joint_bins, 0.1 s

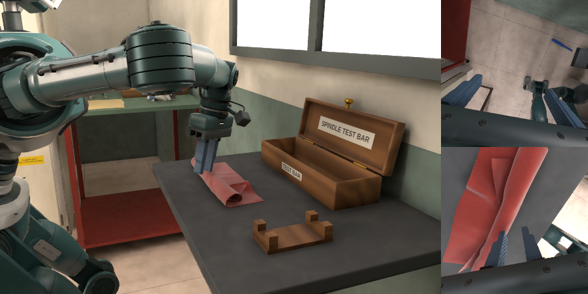R joints 108 54 -111 111 -72 87 -71, 385 -235 45, -20 1 -98, -80 -58 16, 27. L joints 86 -21 68 103 89 110 99, 408 407 122, 0 0 -100, 0 -100 0, 110. Torso joints 345. Base. Camera 112 -974 328, 37 88 -29, 92 -39 -1

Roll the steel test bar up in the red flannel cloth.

126 126 128 123 128 128 125 62 128 128 128 128 128 128 128 255 128 128 128 128
